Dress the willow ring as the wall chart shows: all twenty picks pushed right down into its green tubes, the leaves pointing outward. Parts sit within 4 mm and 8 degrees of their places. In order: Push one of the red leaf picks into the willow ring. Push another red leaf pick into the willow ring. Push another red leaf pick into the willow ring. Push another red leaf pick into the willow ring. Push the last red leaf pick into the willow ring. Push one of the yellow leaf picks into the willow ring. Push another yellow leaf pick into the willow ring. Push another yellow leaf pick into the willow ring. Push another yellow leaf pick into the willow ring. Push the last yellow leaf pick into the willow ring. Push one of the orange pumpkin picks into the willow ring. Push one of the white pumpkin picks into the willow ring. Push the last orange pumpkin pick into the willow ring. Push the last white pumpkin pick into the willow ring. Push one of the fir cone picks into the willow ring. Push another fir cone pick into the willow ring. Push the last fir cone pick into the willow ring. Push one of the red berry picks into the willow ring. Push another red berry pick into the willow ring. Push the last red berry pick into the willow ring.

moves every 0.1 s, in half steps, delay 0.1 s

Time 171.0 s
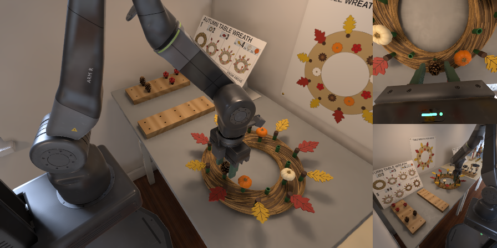C543 R524636350500600500552500415046e464502355

R493446503
R482448526
R467460555
R452476579
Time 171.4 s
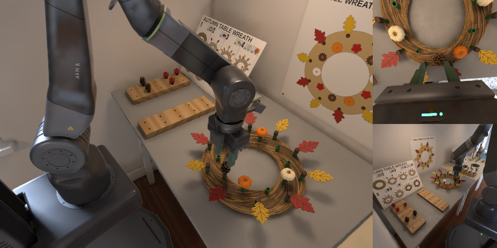C543 R521626355500600500552500415046e453497355

R443490589
R439498596
R438500598
R438502598
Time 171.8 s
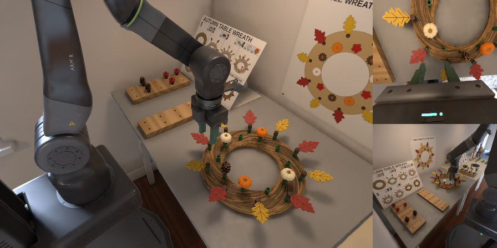C543 R509624375500600499552499415046e444495360

R438502598
R437502600
R438502601
R438502601
